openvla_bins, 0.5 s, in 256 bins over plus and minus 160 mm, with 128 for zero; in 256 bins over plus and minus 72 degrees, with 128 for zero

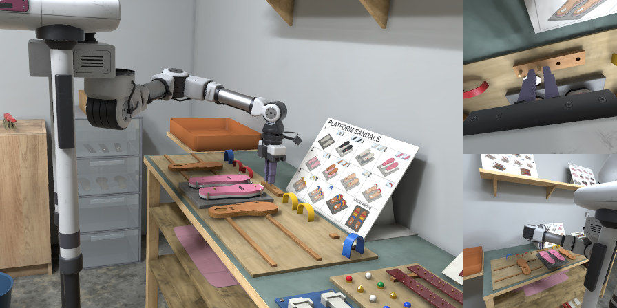R 126 82 1592, -6 97 23, 38 24 -90, 15. Base. Camera 508, 6 -97 -25

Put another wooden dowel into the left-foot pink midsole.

128 128 128 128 128 128 0 128 128 128
